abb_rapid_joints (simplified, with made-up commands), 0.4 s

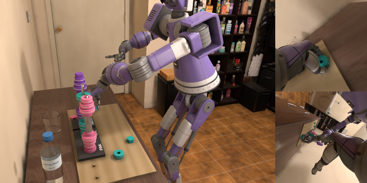R joints -42 56 38 108 -20 59 -14, 328 -352 204, 94 30 -15, -30 95 0, 96, tips 15 -12 123, 21 106 124, 4 106 125, -13 107 122. L joints 86 9 -104 81 30 -68 94, 513 -56 26, 0 0 -100, -100 -1 0, 44, tips 15 -16 124, 24 -75 125, 7 -75 125, -10 -40 65. Torso joints 485. Base. Camera 666 1133 677, -30 -85 -42, -95 32 3
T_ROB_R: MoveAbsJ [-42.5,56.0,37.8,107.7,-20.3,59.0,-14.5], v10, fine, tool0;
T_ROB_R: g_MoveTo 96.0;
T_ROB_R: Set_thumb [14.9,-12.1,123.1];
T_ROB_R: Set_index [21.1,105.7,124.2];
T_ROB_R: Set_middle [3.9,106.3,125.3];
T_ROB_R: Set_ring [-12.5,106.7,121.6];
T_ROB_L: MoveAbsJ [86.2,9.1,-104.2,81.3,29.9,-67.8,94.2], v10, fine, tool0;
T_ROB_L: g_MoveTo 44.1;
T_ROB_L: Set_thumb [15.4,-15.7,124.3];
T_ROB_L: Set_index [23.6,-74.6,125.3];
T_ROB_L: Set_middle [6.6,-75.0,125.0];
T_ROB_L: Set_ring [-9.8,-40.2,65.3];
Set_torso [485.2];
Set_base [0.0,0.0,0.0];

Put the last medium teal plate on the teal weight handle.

T_ROB_R: Set_thumb [14.9,-12.0,123.1];
T_ROB_R: Set_ring [-12.6,106.7,121.6];
T_ROB_L: MoveAbsJ [87.0,9.6,-104.3,82.6,30.4,-68.5,94.5], v20, fine, tool0;
T_ROB_L: g_MoveTo 27.4;
T_ROB_L: Set_thumb [17.5,-44.9,117.2];
T_ROB_L: Set_index [22.8,-59.4,122.2];
T_ROB_L: Set_middle [6.0,-60.9,120.8];
T_ROB_L: Set_ring [-9.8,-40.2,61.1];
Set_base [0.1,0.0,0.0];
